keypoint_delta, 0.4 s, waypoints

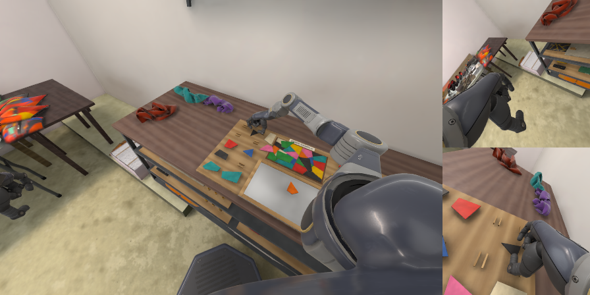R 181 551 589, -12 99 -12, -74 0 67, 20, tips 16 23 106, 17 72 108, 6 43 74, -10 40 66, -21 39 60. L -530 406 157, 0 100 0, 52 0 -86, 31, tips 15 -15 108, 16 -79 109, 6 -43 74, -10 -40 66, -21 -39 59. Base. Camera 1417, 0 76 65, 100 0 0

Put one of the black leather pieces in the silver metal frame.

R501520501502500496496500503t500500500i500499500m500500500r500500499l500500500 L500500500502500496498500504t500500501i500501500m500500500r500500500l501500500 B500500500
